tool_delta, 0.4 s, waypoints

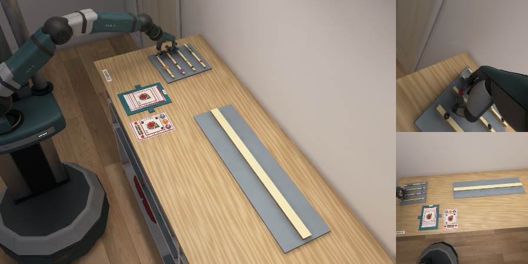R -140 1048 1481, -1 100 0, 80 1 60, 7, tips 17 31 106, 18 63 108, 7 43 74. Base. Camera 1063, 0 73 68, 100 0 0

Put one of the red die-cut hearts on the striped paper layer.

R500500499500500500493t500505500i501495500m500500500 B500500500
